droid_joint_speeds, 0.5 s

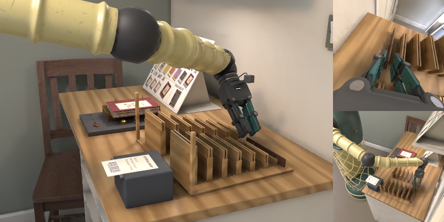R joints 77 2 80 53 52 103 130, 922 -13 66, 17 -68 -71, -97 -24 0, 22. Torso joints 737. Base. Camera 505 -993 463, 17 93 -31, 98 -18 0

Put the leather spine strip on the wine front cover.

[-0.02, -0.01, -0.01, -0.03, -0.01, -0.03, 0.00, 0.81, 0.000, 0.000, 0.000, 0.000]
